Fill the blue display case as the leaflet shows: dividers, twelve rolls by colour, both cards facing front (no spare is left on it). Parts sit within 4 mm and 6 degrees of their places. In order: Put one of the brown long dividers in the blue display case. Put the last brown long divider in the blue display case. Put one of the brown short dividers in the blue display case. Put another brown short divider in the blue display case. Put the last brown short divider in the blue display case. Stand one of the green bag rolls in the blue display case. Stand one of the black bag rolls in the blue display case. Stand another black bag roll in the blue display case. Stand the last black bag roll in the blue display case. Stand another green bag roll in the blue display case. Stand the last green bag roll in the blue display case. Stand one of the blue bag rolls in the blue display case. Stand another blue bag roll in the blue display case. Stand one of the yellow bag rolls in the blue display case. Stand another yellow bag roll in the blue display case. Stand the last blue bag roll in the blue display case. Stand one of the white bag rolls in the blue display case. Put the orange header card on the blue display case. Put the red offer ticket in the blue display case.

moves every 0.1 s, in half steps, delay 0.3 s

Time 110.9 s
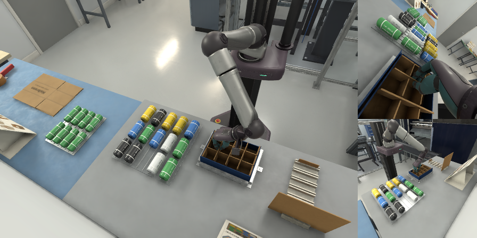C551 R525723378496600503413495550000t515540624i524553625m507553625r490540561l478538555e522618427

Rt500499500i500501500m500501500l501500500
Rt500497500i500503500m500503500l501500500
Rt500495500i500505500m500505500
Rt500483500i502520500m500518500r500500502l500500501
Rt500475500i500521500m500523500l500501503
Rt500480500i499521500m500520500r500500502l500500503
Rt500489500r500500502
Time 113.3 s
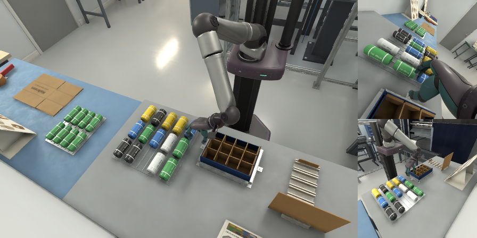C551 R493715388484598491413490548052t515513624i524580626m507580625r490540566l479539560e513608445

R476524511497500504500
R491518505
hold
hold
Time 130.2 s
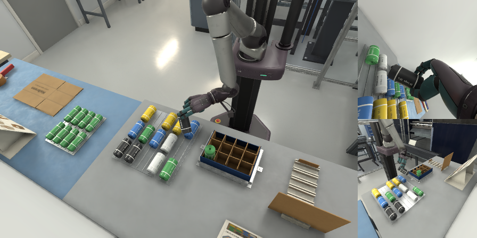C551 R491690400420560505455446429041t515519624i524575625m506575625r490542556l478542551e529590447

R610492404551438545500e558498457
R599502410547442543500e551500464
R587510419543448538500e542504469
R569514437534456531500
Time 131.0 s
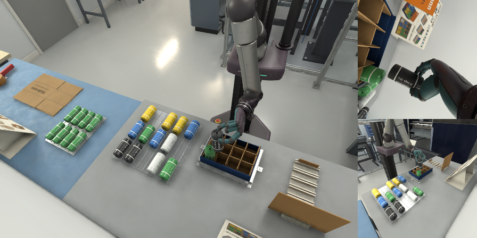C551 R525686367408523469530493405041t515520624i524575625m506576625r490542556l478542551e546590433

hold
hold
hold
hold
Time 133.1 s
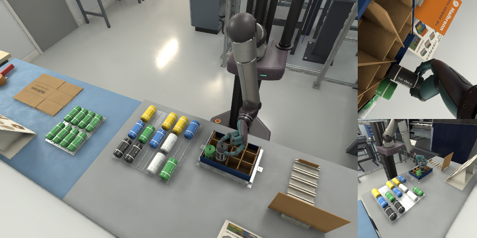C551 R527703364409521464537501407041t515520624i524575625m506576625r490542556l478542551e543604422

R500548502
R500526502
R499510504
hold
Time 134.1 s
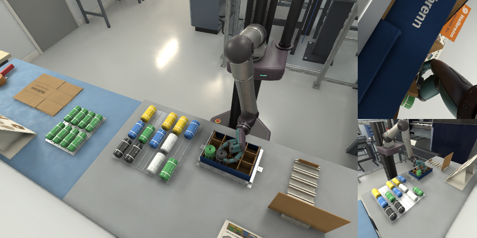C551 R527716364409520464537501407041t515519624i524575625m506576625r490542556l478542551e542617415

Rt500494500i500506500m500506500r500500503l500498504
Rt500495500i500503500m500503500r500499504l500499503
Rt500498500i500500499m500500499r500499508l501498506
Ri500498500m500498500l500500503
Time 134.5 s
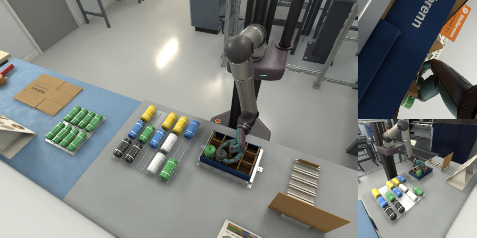C551 R527716364409520464537501407049t515516624i524579626m506580626r490542556l478542551e542617415

Rt500501500l500500503
R500496502r500500502l500500502
R500476502r500500502
R498454502498502498500
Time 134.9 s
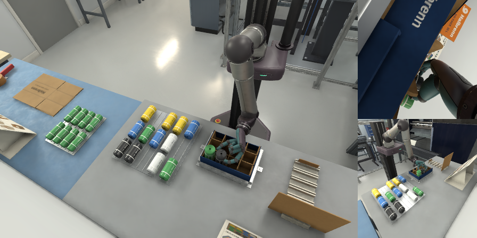C551 R527716364409520464537501407053t515512624i524580625m506581625r490540564l478540556e542617415

R492442501489512490500l501500501e493456525
R479442503476526481500e480470526
R451448506464542471500e464484528
R418450509454554464500l500499501e451490534
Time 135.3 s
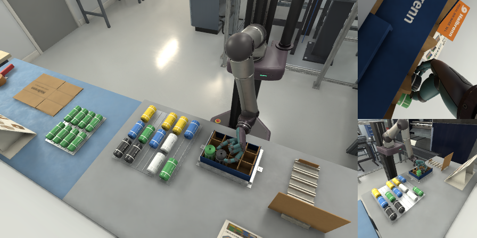C551 R527712364409521464536500407052t515513624i524580626m506580626r490540566l478540558e542611418

R387460517449560459500e436496542
R368470525445562458500e427502547
R359488532445562458500e423512550
R354498533445562458500e422518552
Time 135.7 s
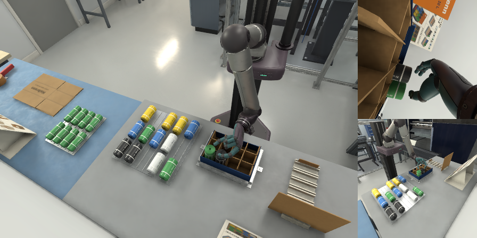C551 R518703365407531482511476404052t515513624i524580626m506580626r490540566l479539559e535609423

R354510537445562458500e424522555
R352516537445562458500e426526555
R354522539447562457500e428530559
R352524539447562457500e429534561
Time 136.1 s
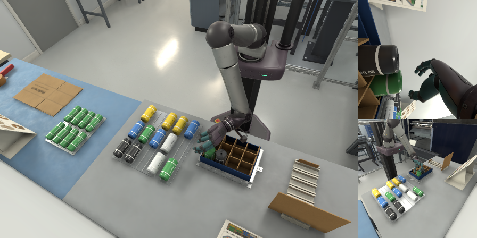C551 R494702371414552502467449420052t515513624i524580626m506580626r490540566l478539560e522611432

R351528541447564457500e433538564
R349530543447564459500e437542564
R349530541445562458500e441548563
R349528541445562458500e446554559
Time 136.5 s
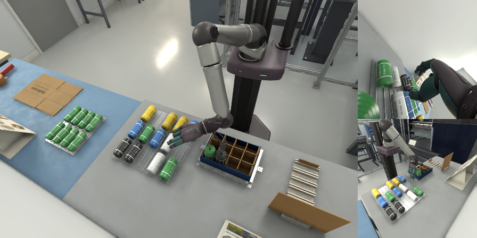C551 R469707378433574511430443457052t515513624i524580626m506580626r490540566l478539560e509616443

R350526539447562459500e450562554
R356524535449560461500
R377520530454552466500
R404518524462544471500
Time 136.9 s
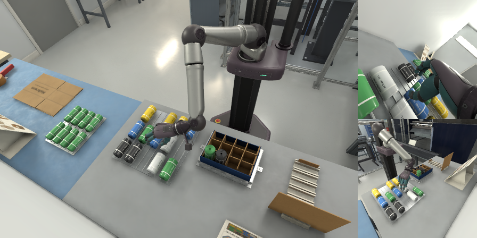C551 R444713384458590505410457505052t515513624i524580626m506580626r490540566l478539560e500625453

R441518516472530480500
R471520508483518488500
R492514503493508495500
hold
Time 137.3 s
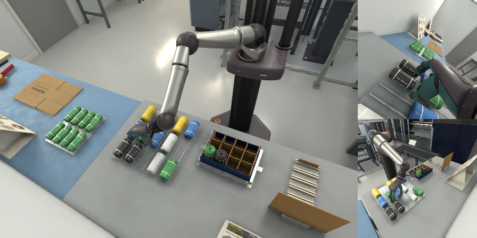C551 R424718388477597491411482541052t515513624i524580626m506580626r490540566l478539560e495635457

hold
hold
hold
hold
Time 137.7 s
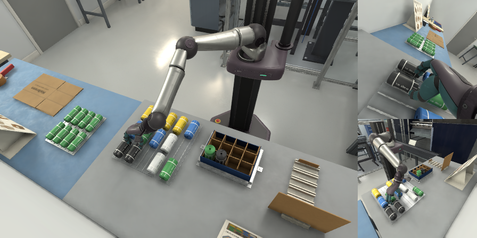C551 R422720389480597487413488547052t515513624i524580626m506580626r490540566l478539560e495638457

R504498501
R506496499
hold
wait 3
R502514502t500501500
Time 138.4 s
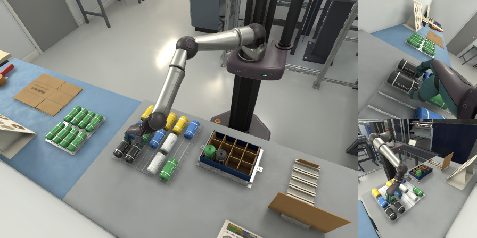C551 R422720388480597487412488547052t515513624i524580626m506580626r490540566l478539560e495638457

R502530502
R502540502
R502540502
R502534502
R502530502
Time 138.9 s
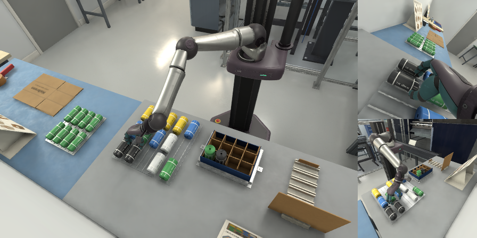C551 R422723388480597487412488547052t515513624i524580626m506580626r490540566l478539560e495640456

hold
R502508500
hold
hold
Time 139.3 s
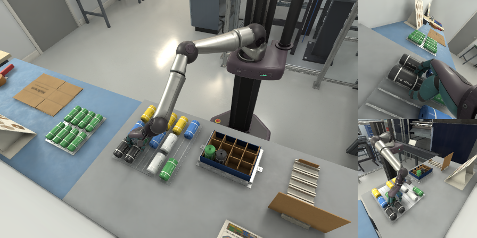C551 R422729389480597487412488547052t515514624i524580626m506580626r490540566l478539560e495643455

hold
Rt500506500i500494500m500494500
Rt500503500i500498500m500498500
Rt500514498i499493499m500493498r500500498l501500498
Rt501524495i499488498m500489497r500500497
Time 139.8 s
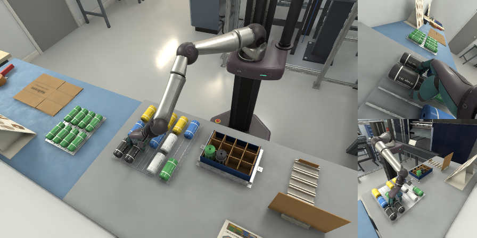C551 R422730388480597487412488547051t515514624i524580626m506580626r490540566l478539560e495644455

Rt503532490i498483496m499484495l501500497
Rt503530491r500500497l501500497
Rt503532490i498481496m499482495r500500497
Rl501500498
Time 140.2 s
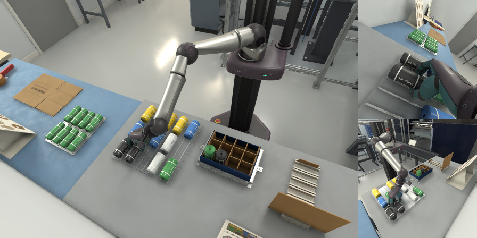C551 R422730388480597487412488547042t515520624i524577625m506577625r490540564l479539558e495644455

Rr500500497l500500498
Rl500500498
R504494501
R504478501r500501497l500501498
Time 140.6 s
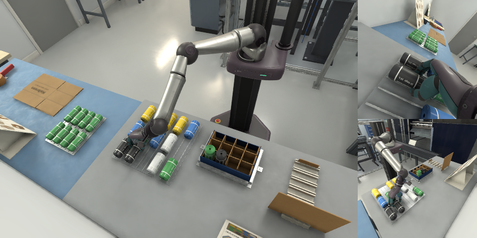C551 R422730388480597487412488547041t515520624i523576625m506576625r490540560l479539554e495644455

R504458501
R510444499507492507500
R525442493514482514500
R561442480529466524500t502533489r500501499l500501499e515440492
R597440466540452534500e525428479
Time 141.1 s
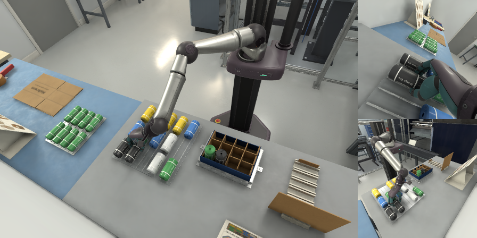C551 R423726388480597487412488547041t515520624i523576625m506576625r490541557l479540552e495640456

R629434457547444539500
R643432454549440541500r499501499l500501500
R649432455551440541500
R651434455551440541500e561428450
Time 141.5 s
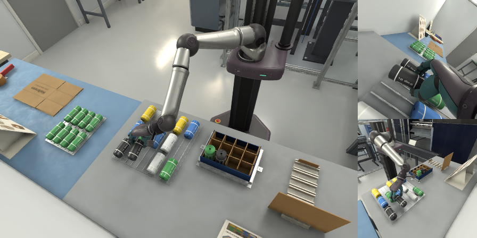C551 R433716385467594499408468524041t515520624i523575625m506576625r490542557l478541551e499628453

R653436456551440541500e563438450
R653438458551440541500e567442452
R653440460551440541500e571444453
R654444462553440543500e575446455
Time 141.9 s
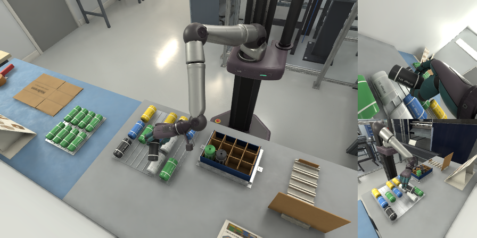C551 R457705377444582509418446479041t514520624i523575625m506576625r490542556l478542551e509615445

R656448462553438543500e576450460
R656454464553438543500e577452464
R656460466555438542500e579454468
R657468470555438544500e578456472
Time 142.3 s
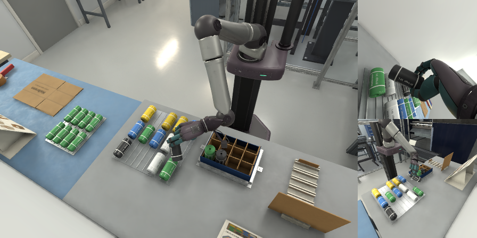C551 R482694370422562507448443437041t514520624i523575625m506576625r490542556l478542551e521605437

R657476472555436544500e578460478
R654486476553438543500e573466481
R640498480549444539500e565474484
R621506486544450534500e554482485
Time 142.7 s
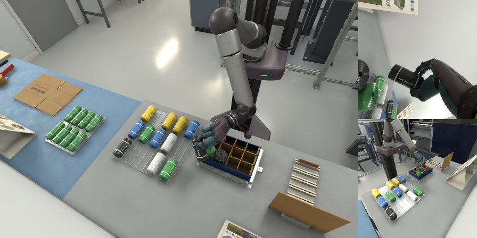C551 R509687363409540492490460409041t515520624i523575625m506576625r490542556l478542551e535598432

R592512492533462527500
R565514497524472519500
R536510499513484510500
hold
